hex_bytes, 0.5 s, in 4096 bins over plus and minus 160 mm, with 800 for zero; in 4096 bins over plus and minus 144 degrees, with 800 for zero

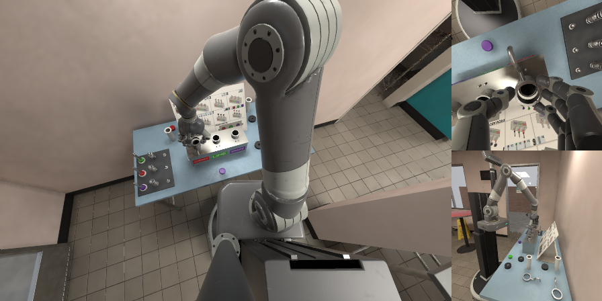R -153 662 394, -4 100 -1, -100 -4 9, 51, tips 0 -35 175, 30 27 176, 0 40 178, -30 27 176. Base. Head 0 63. Camera 844, 0 89 45, 100 0 0

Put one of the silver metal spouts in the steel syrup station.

7FD7F78A87F7804801C32800800800800800800800800800800800800800800800800800
